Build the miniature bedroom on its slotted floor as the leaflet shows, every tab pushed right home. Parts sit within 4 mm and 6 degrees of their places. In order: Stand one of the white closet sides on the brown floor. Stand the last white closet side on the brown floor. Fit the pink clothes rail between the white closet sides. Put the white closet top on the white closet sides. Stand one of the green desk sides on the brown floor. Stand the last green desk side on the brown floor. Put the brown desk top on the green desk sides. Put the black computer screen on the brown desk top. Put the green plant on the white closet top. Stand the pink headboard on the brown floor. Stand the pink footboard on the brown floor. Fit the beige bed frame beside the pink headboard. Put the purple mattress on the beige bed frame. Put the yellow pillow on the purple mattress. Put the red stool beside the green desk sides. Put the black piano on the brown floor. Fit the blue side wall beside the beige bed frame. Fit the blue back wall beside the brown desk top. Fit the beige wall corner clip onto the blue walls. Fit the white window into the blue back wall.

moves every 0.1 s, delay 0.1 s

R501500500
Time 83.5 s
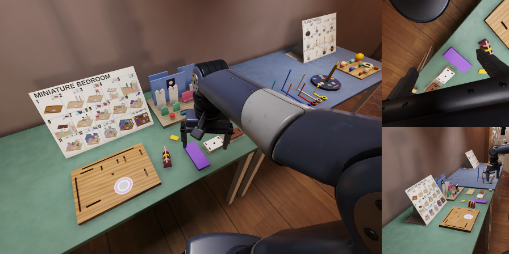C547 R509611332500600500400500505110e538527256 E503547

R501498500
R500492500e500492500
R500484500e500484500
R501478500e500479499
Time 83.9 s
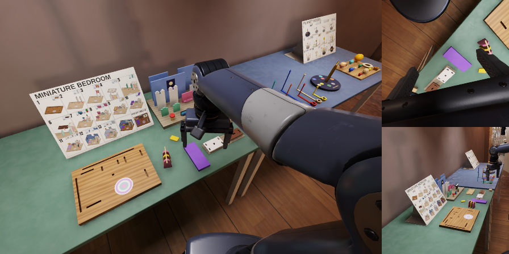C547 R509610332500600500400500505110e538527256 E503547

R501474499e501479498
R501474499e501479499
R500478500e500479500
R501480500e500480501
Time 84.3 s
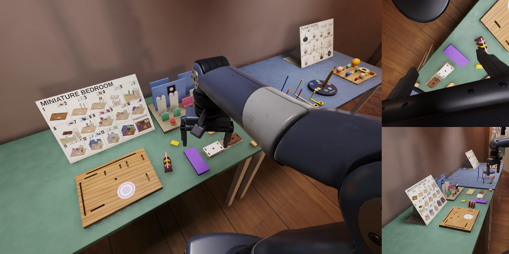C546 R509609332500600500400500505110e538527256 E503547

R501480500e500480500
R501480500e500480500
R500481500e500480500
R500481500e500480500
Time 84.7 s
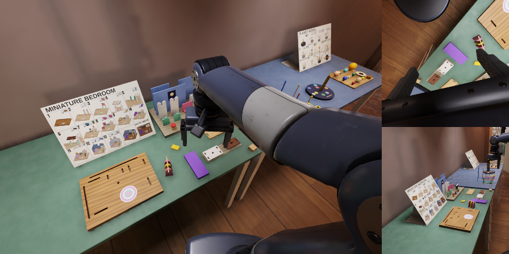C547 R509609332500600500400500505110e538527256 E503547

R501482499e500480500
R501486499e499480502
Re499488502
hold
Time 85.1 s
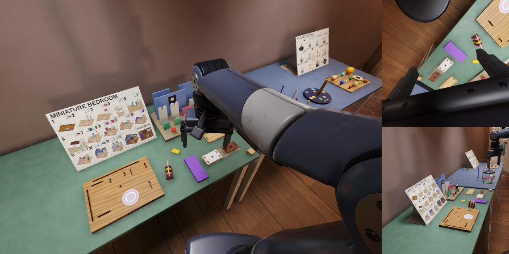C546 R509611332500600500400500505110e538527256 E503547

hold
R501498500
hold
hold
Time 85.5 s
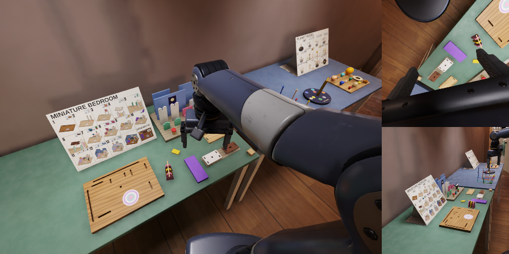C547 R509611332500600500400500505110e538527256 E503547

B504500506
B513500518
B523500532
B532500544
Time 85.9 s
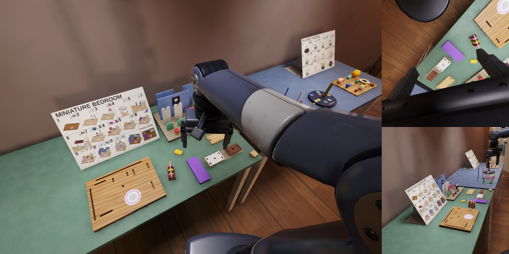C546 R509610332500600500400500505110e538527257 E503547

B539500555
B545501564
B549501570
B552501573
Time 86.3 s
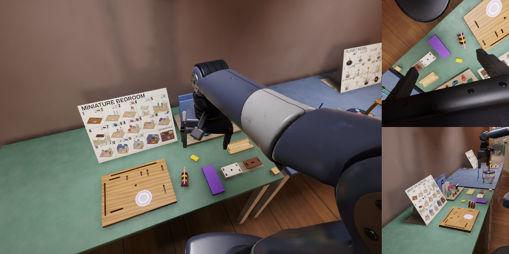C546 R509611332500600500400500505110e538527257 E503547

B552501573
B550502571
B546502565
B540501557
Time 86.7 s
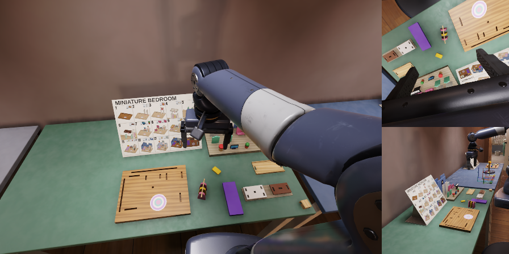C547 R509611332500600500400500505110e538527256 E503547

B533500547
B525500535
B516500522
hold
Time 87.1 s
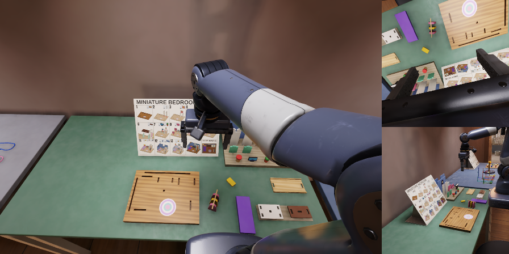C547 R509611332500600499400500505110e538527256 E503547

hold
B500500500
E502508
E507523
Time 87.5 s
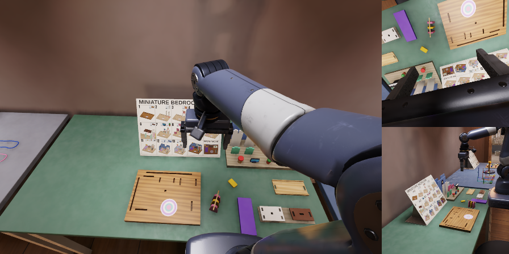C547 R509610332500600500400500505110e538527256 E503547

E511536
E511534
hold
hold
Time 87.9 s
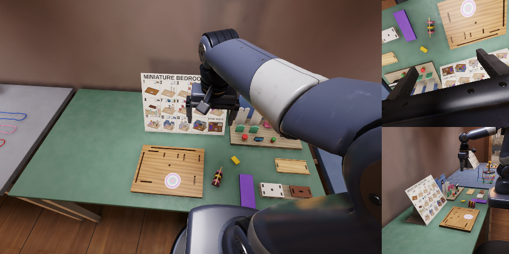C555 R513608334500600500400500510110e539524256 E505555

hold
hold
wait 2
R501501501500499500460
R501505505500497500460
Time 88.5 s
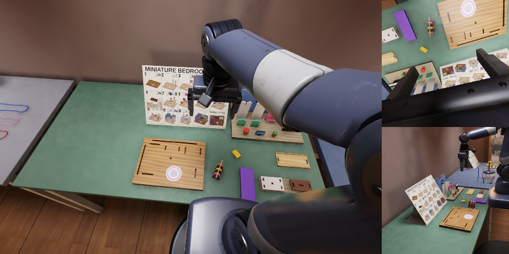C555 R514608334500600500400500509108e539524257 E505555

R504510510500493500460
R513518520500484500460
R524525529500476500460
R532528534500473500460
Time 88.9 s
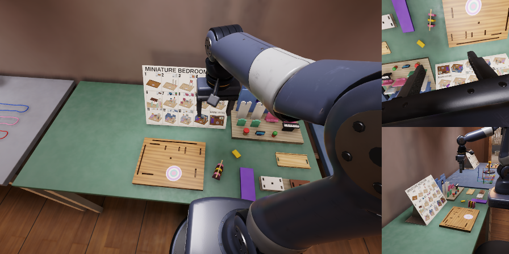C555 R521617344500600499402500482067e537524266 E505555

R536528536500470500460
R538528537500469499460
R539527537501469499464
R539527537501469500500
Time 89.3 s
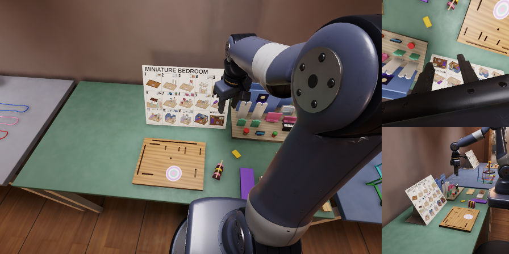C555 R535628358500600499417500444036e538528284 E505555

R539526537501469500500
R539526537501469500500
R539527538501470499500
R537527538501471499500
